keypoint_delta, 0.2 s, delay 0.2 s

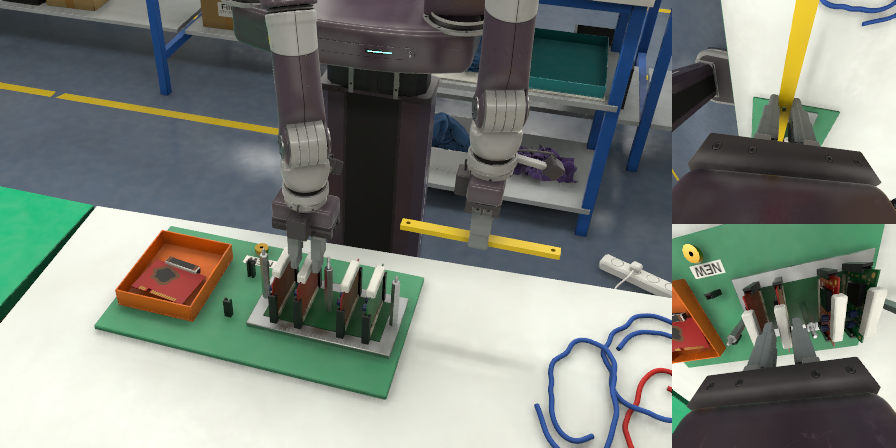R -44 800 916, 0 100 1, 96 1 -29, 25. L 222 732 898, 0 100 1, -29 1 -96, 18. Base. Camera 1678, 0 62 78, 100 0 0

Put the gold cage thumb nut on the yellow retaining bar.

R479456536498501494500501502 L456501502505500517495500484 B500500500
